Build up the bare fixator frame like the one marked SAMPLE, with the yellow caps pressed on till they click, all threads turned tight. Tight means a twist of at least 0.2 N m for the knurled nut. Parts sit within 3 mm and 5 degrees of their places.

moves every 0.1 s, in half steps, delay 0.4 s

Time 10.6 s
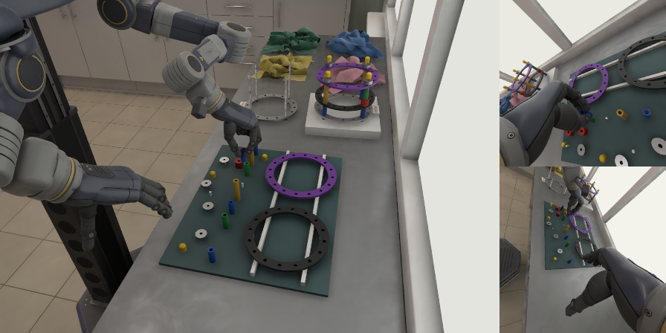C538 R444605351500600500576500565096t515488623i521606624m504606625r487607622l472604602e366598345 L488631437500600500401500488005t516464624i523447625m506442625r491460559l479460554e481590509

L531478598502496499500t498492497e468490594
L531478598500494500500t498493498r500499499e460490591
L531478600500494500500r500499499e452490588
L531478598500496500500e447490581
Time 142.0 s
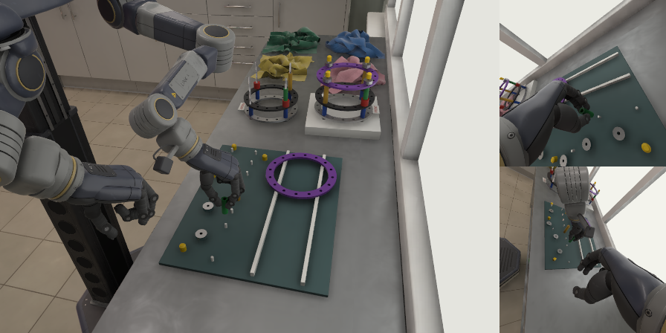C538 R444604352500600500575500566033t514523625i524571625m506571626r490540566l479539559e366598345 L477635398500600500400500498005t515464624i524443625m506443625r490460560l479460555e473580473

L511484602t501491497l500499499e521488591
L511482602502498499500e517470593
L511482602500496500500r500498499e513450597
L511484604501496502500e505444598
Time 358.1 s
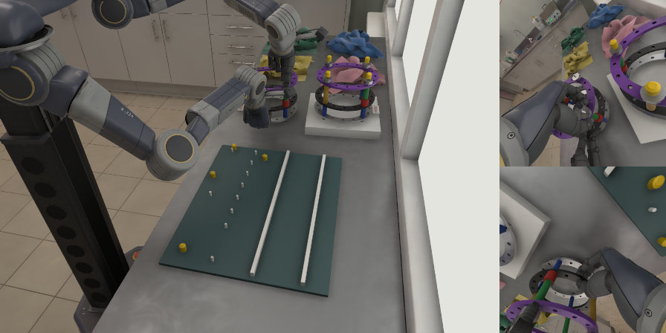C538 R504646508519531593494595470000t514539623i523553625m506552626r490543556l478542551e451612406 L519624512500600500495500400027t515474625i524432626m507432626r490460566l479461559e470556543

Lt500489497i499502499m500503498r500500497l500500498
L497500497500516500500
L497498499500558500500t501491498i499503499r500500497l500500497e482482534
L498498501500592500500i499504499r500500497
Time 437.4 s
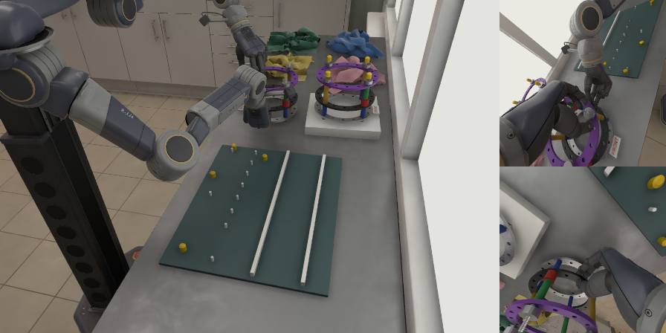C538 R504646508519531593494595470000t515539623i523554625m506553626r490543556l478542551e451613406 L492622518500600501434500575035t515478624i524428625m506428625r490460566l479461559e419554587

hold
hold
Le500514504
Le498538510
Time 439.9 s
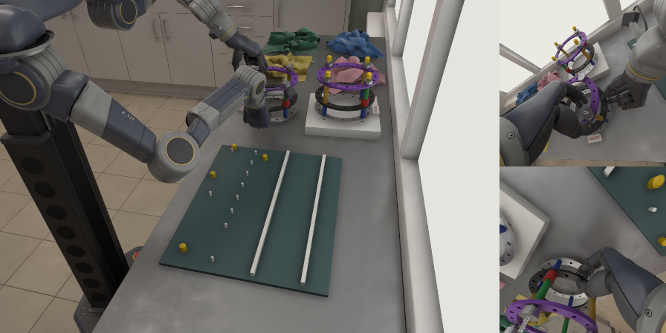C538 R504646508519531593494595470000t514539623i523554625m506553626r490543556l478542551e452614406 L492622517500600500401500487035t515478624i524428625m506428625r490460566l479461559e430563585

L495512498501464502500e529472466
L496504500500486500500e511484485
hold
hold
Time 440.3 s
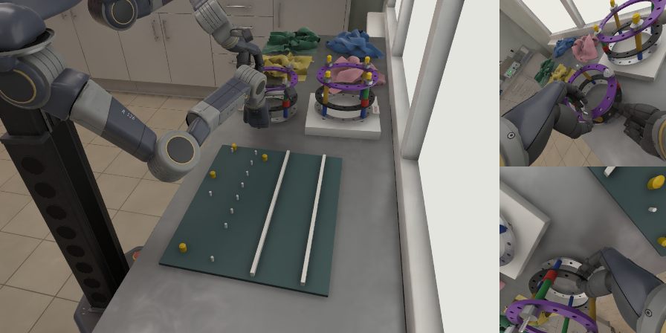C538 R504646508519531593494595470000t514539623i523554625m506552626r490543556l478542551e452613406 L492623517501600500436500423035t515478624i524428625m506428625r490460566l479461559e452559570

Lm500501500
Lt500495500i500504500m500505500
hold
Li500504500m500505500
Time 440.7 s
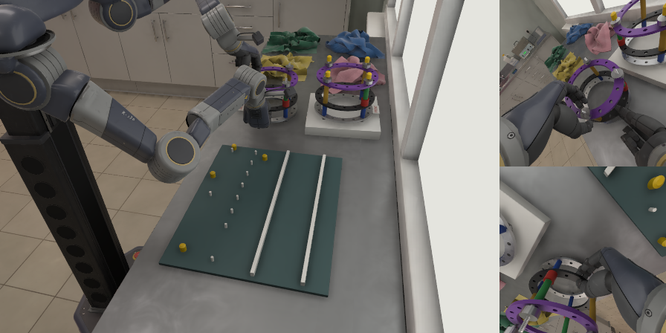C538 R504646508519531593494595470000t514539623i523554625m506553626r490543556l478542551e452614406 L492624517501600500449501414035t515478624i524428625m506428625r490460566l479461559e455555565

Lt500496500i500504500m500505500
Lt500496500i500504500m500505500
Lt500501500i500504500m500505500
Li500504500m500505500
Li500504501m500500499
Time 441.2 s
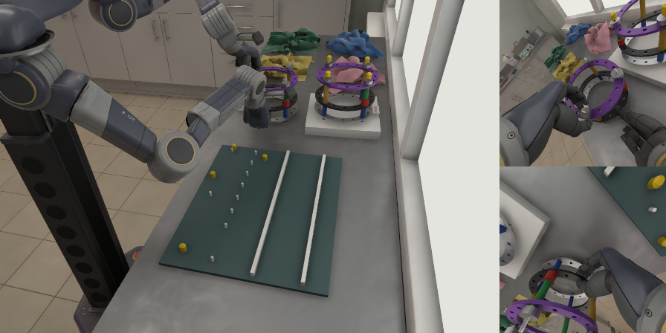C538 R504646508519531593494595470000t514539623i523554625m506553626r490543556l478542551e452614406 L492624517501600500449501414027t515474624i524432625m506433625r490460566l479461559e455555565

Li500504500m500499499
Li499506500
Lt500497500i499502499m500502500
Lt500494499i499503499m500503500r500499498l500500498
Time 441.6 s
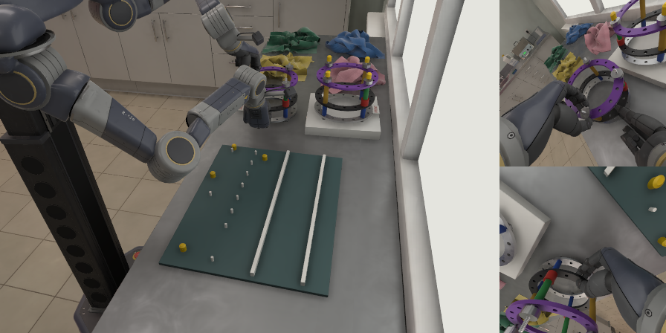C538 R504646508519531593494595470000t514539623i523554625m506553626r490543556l478542551e452614406 L492624517501600500449501414022t515474624i524437625m506438626r490460566l479461559e455555565

L497500497500528500500t500495499r500500497
L497500497500572500500t500495499i499504499m500503499r500500497l501500497
L497500499500598500500r500500497e419508569
L496498500500604500500l500499498
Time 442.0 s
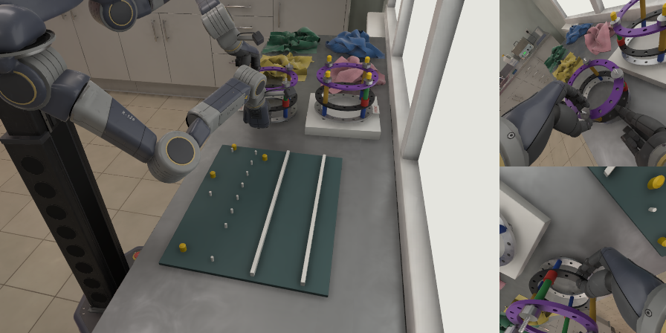C538 R504646508519531593494595470000t514539623i523554625m506553626r490543556l478542551e452614406 L492624517501600500449501414021t515474624i524439626m506438625r490460566l479461559e455555565

L496498500500602500500t499494499r500499498l500499498
L497500499500598500500i500505498r500499498e399490545
L497500497500588500500m500503499r500499498l500499498
L497498499499574498500r500499498
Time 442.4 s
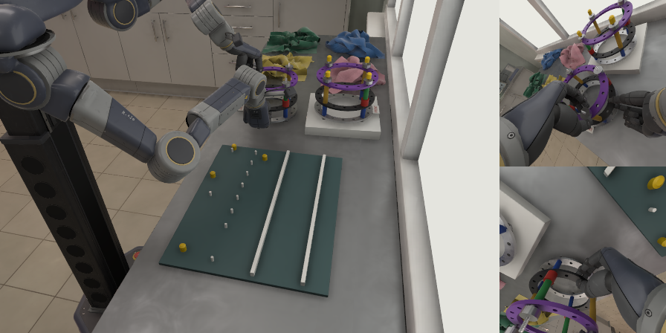C538 R504646508519531593494595470000t514539623i523554625m506553626r490543556l478542551e452614406 L492625517500600500412500453020t516473624i524439626m506439625r490460562l479461556e445555575

L497498499499564498500i499505499
L498498501500560500500r500499499
L498498501500560500500
L500498500500560500500e498526505
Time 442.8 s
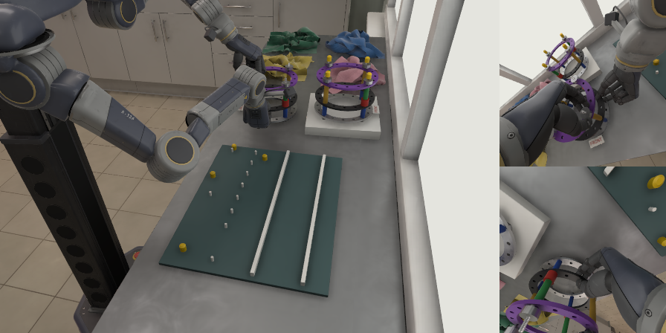C538 R504646508519531593494595470000t514539623i523554625m506553626r490543556l478542551e452614406 L491625517500600501402499521019t516473624i524439625m506439625r490459560l478459554e424553585

L500498500498560501500
L500498500498566501500
Re500498500 L498498501501580502500e535570496
L497500499501592502500
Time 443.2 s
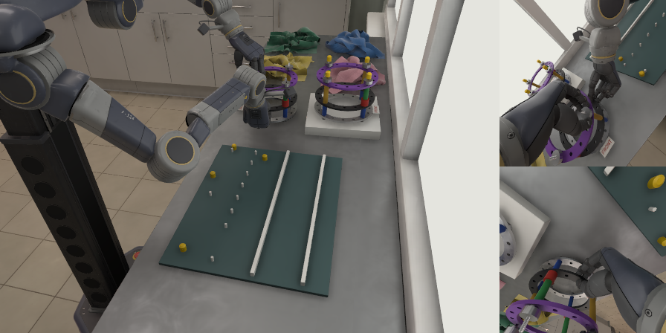C538 R504646508519531593494595470000t514539623i523554625m506553626r490543556l478542551e452613406 L492625517501600501422500562019t516472624i524439626m506439625r490458559l478459553e418552587

L499500498501600502500e579544471
L499500498501606502500e588520463
L497500499501608502500
L497498499501606502500e595504442
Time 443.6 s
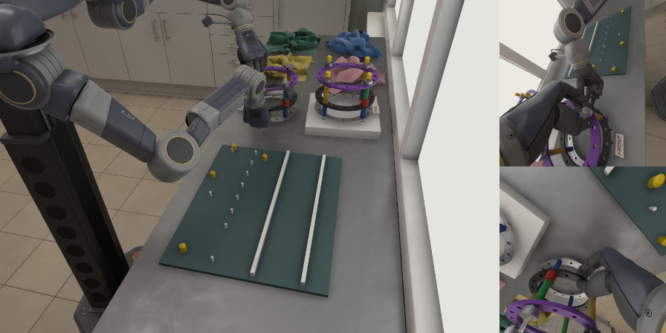C538 R504646508519531593494595470000t514539623i523554625m506553626r490543556l478542551e452614406 L492624517501600501466499594019t516472624i525438626m506439625r490458559l478459553e421565588

L499498498501606502500t498495498r500500499e590492436
L497500499503606501500e583482434
L497500499503606501500e575456431
L499496498503596501500e559432434
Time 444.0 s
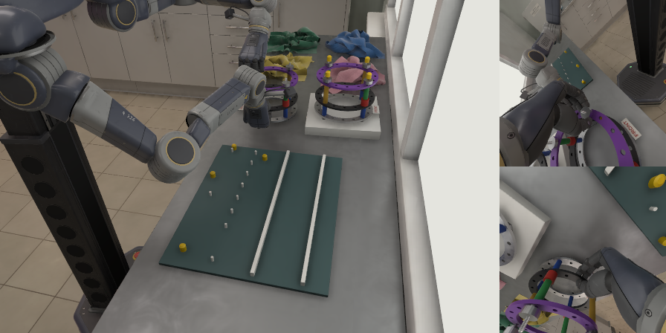C538 R504646508519531593494595470000t514539623i523554625m506553626r490543556l478542551e452614406 L492625517501600500543499590019t516472624i525438626m506439625r490458559l478459553e439571580

L499498498503558501500e535448455
L497498499
L498496501500504500500
hold
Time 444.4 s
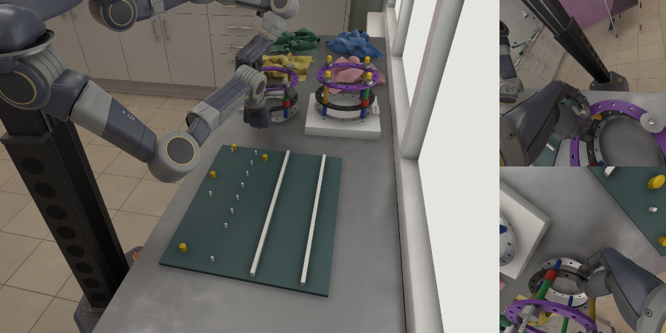C538 R504645508519531593494595470000t514539624i523553625m506553626r490543556l478542551e452614406 L492624517501600500594499533019t516472624i525438626m506439625r490458558l478459553e455566567

hold
hold
L499496498503498501500t498497500i499504499m500501500
Lt499499500i500501500
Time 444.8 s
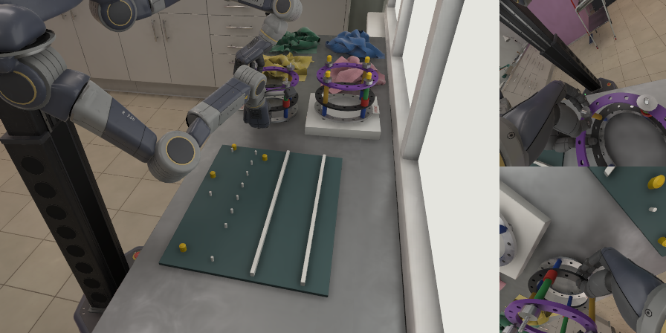C538 R504646508519531593494595470000t515539624i523553625m506552626r490543556l478542551e452614406 L492625517501600500599499516019t516472624i524438626m506440625r490458558l478459553e459560562

L497494499500494500500t500501500i500499500m500499500
L497490499500488500500t500502500i500498500m500498500
L497484499500476500500t500504500i500497500m500496500
L497484497500464500500t500505500i500495500m500495500e487492514
L497490497500444500500t500505500i499492499m500491500r500502503l500501502e473496529
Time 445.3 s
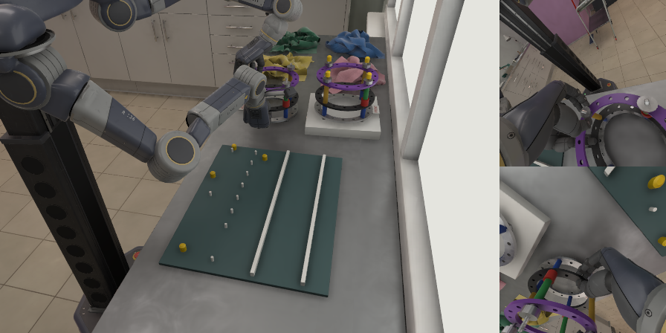C538 R504646508519531593494595470000t515539624i523553625m506552626r490543556l478542551e452614406 L492625517500600500599500517019t516473624i524437626m506439625r490458558l478459553e459560562

L497496497500424500500t500502500m500493500r500503504l500501504e461502541
L497498499500416500500i499496499l500500503
L497498499499416498500i500499500r500500502l500500502e442500548
L497498497499416498500t499500500r500500502l500500502
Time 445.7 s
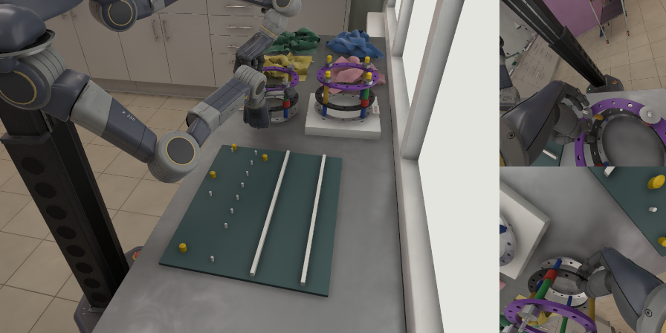C538 R504646508519531593494595470000t515539624i523553625m506552626r490543556l478542551e452614406 L492622517500600500594500534027t516476624i525434626m506435625r490458558l478459553e457559565

L495500498500414500500r500500502e435486541
L497500499500414500500r500500502
L497500499499418498500r500499503l501501502e436474527
L497508497499436498500
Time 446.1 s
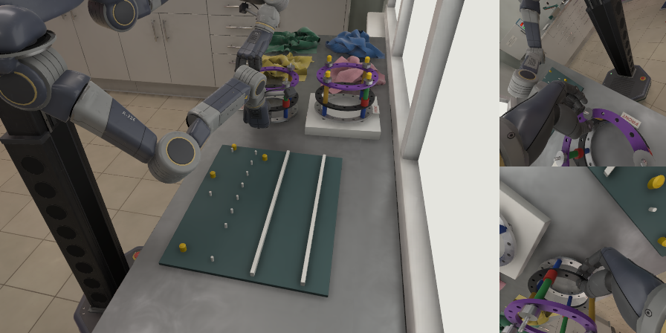C538 R504646508519531593494595470000t514539623i523553625m506553626r490543556l478542551e452614406 L492622517500600500558499582036t516478624i524428625m506428625r490461562l478460557e446559575

L497514499499456498500l501501501
L499510498499478498500
hold
L497498499500500500500
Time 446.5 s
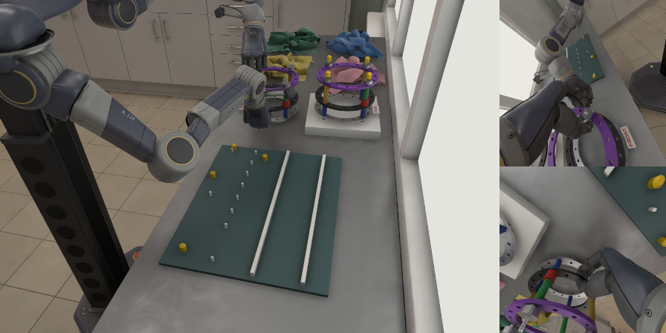C538 R504646508519531593494595470000t515539624i523553625m506552626r490543556l478542551e452614406 L492622517500600501497499600036t515478624i524428626m506428625r490460565l478460559e431554583

L497498499
hold
L497498497
L495498498
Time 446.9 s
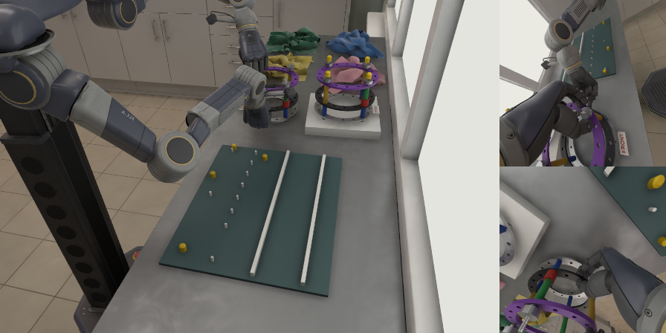C538 R504646508519531593494595470000t514539624i523553625m506552626r490543556l478542551e452614406 L492625517501600500477500597036t515479624i524428626m506428625r490460566l479461560e427553584

hold
hold
hold
Lt500496501i500506500m500505500
hold
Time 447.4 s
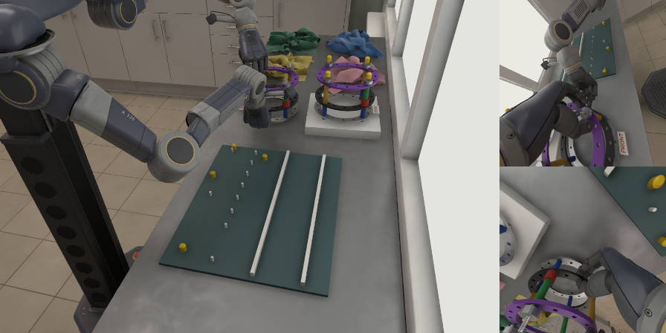C538 R504646508519531593494595470000t514539624i523553625m506552626r490543556l478542551e452614406 L491624517500600500477500597036t515479624i524428626m506428625r490460566l479461560e426553584

Lt500496500i500506500m500505500
Lt500494500i500506500m500505500
Lt500494500i500506500m500505500
Lt500495500i500506500m500505500
Lt500499499i500502499m500501499
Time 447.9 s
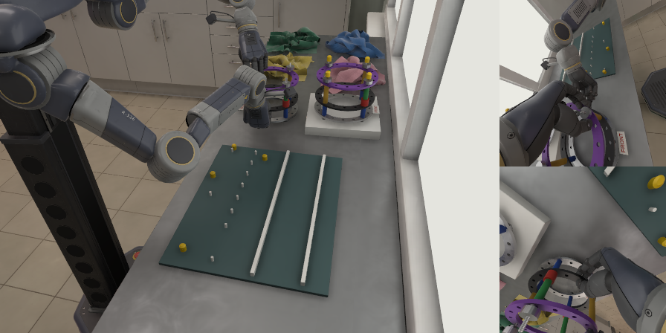C538 R504646508519531593494595470000t514539624i523553625m506553626r490543556l478542551e452614406 L491624517500600500477500597028t515475625i524433626m506432625r490460566l479461560e426553584

Lt501485495i498508497m500506497r500500498l500500499
Lt503471489i497514495m500513494r500500497l500500497
Lt505462483i497519493m499518492
L497498499500508500500m499517492r500500497l501500497
L499500498500526500500i497519493r500500497l501499497e522516495
L498500496500540500500m500518492
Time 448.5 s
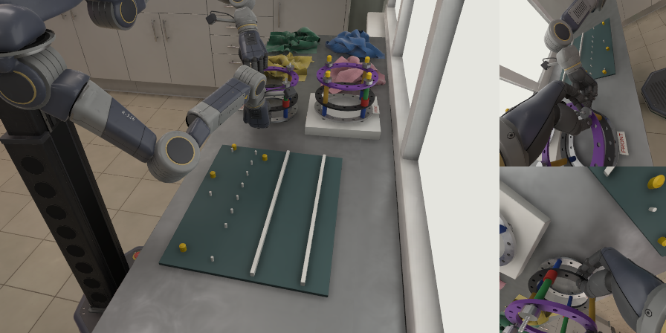C538 R504646508519531593494595470000t514539624i523553625m506552626r490543556l478542551e452614406 L491624517500600500477500597020t515472624i524437626m506437625r490460566l479461560e426553584

L498500496500544500500i495519492r500500497l500500498
L497500497500542500500m501516492l500500498e539514484
L497500497502542499500t501465484r499500497l500500498
L497500497502544499500
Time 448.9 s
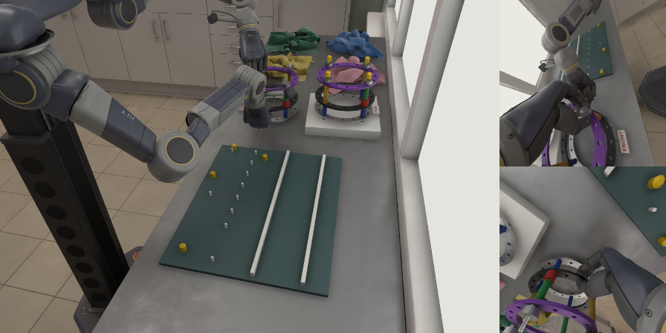C538 R504646508519531593494595470000t515539623i523553625m506553626r490543556l478542551e452614406 L491625518500600500486500599015t515469624i525439625m505438625r491460562l479461556e428554584

L495500498501544502500t497465484m500514493r500499498l500499498
L495500498501544502500e540506477
L495500498500544500500
L497500497502542499500t496465484r499499499l500499499
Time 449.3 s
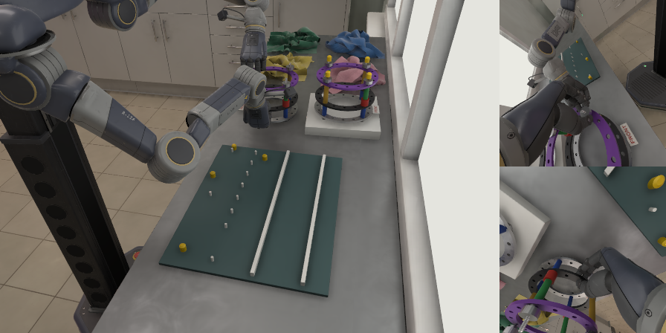C538 R504646508519531593494595470000t514539624i523553625m506552626r490543556l478542551e452614406 L492625517501600500518500598015t520469624i523438626m506440624r491460559l479460553e435558581

L497500497502542499500e537504474
R499498498 L497500499500544500500t495465484r499499499
L497502499500544500500
L497500497500534500500t493465484r500498499e528498475
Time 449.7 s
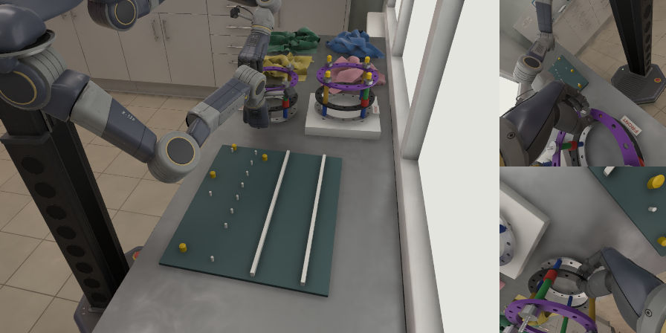C538 R504646508519531593494595470000t514539623i523553625m506553626r490543556l478542551e452614406 L492625517500600500549500587015t520469624i523438626m506440624r491459557l479459551e443560577

hold
L496500500502504499500
Lt491465483m500512494
hold
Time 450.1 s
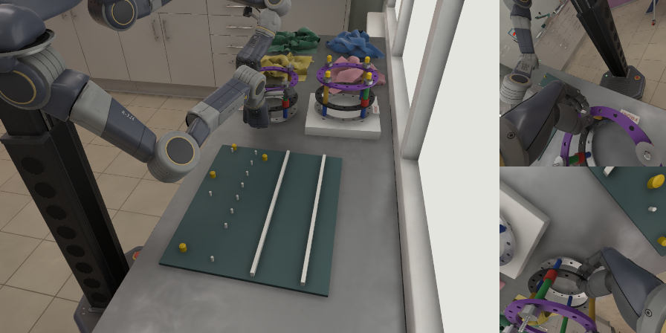C538 R504646508519531593494595470000t514539623i523553625m506552626r490543556l478542551e452614406 L492625517500600500574500567015t521469624i523438626m505440624r490458556l478458551e450561572

Lt495482494i499511497m500506498
Lt501500500i500501500m501500500
Lt500501500i500498500m500499500
Lt499502500i499497500m500497500
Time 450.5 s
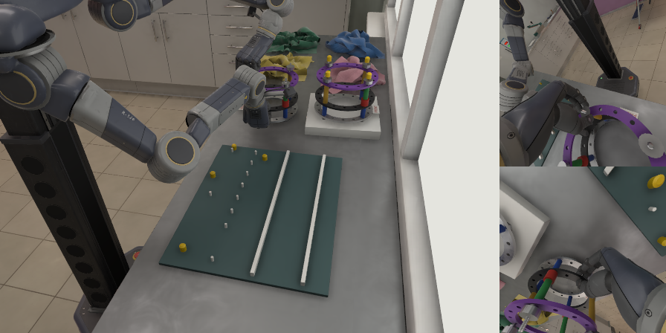C538 R504646508519531593494595470000t514539623i523553625m506552626r490543556l478542551e452614406 L492625517501600500579499561015t521469624i523438626m505441624r490457555l478458551e452560570

L497502499t498503500i499496500m500496500
L497500499500500500500t497505500i500494500m501493500r500501502l500501501
Lt495505500i501496500m501492501r500504504l501502505
Lt495502500m501495501r500501505l500501504
Lt496500500r500501503l501502504
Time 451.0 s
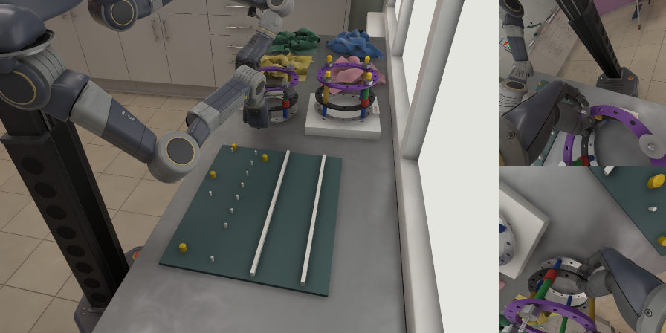C538 R504646508519531593494595470000t514539623i523553625m506552626r490543556l478542551e452614406 L491625517501600500579499561019t523472624i523436626m505439624r490457555l478458551e452560570

Lr500499504l500501504
Lr500500504l501501504
Lt499500500l500499503
Lr500500502l501500502
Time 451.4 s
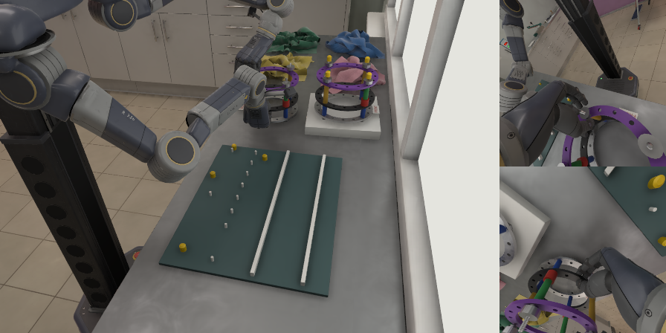C538 R504646508519531593494595470000t514539623i523553625m506552626r490543556l478542551e452614406 L491625518500600500579500561031t518476624i523431626m506431625r490459559l478460554e452560570

Lr500500502
hold
Lt500502500i500498499m500497500r500501501
L497498497500498500500
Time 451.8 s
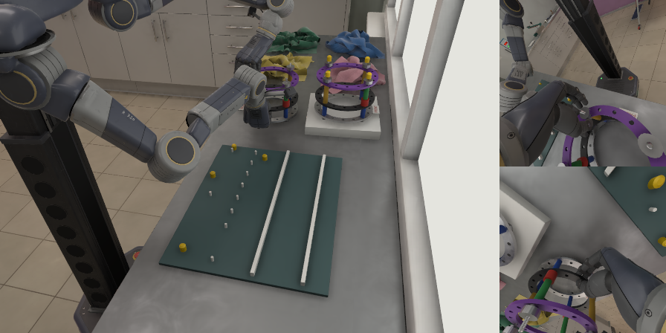C538 R504646508519531593494595470000t514539623i523553625m506552626r490543556l478542551e452614406 L491625517500600500579500561030t516476624i523431626m506431625r490459564l478461559e452560570

L497498497500496500500m500498500
L497496499500492500500t500501500i500499500
L497494499500484500500
L497494499500472500500
L497494497500456500500e471494523
L497496497499436498500
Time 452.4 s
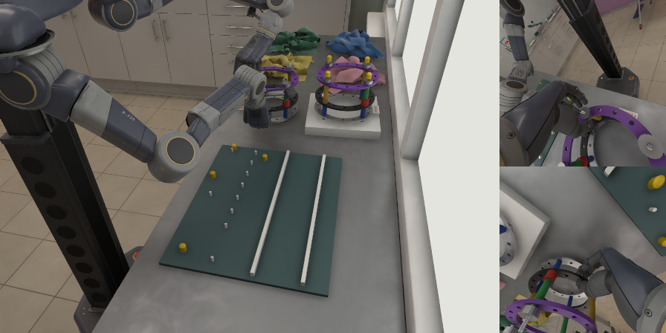C538 R504646508519531593494595470000t514539623i523553625m506552626r490543556l478542551e452614406 L491625517500600500578500562034t515478624i523429625m506428625r490460566l479461560e451560570

L497498499499424498500e441494540
L497498499500422500500
L497500499500430500500e446486527
L497502497499448498500
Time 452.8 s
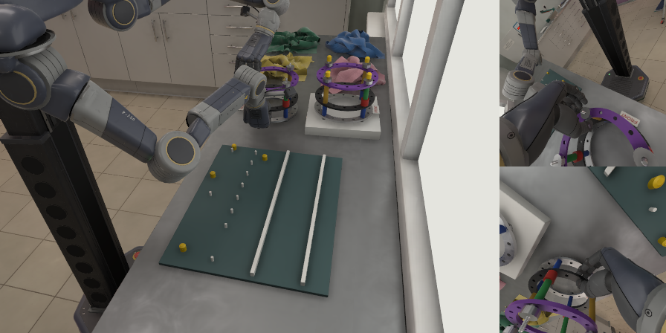C538 R504646508519531593494595470000t514539623i523553625m506553626r490543556l478542551e452614406 L491624517500600500563500578035t515478624i523428625m506428625r490460566l479461560e447560574

L497502497499468498500
L499500498500486500500
hold
hold
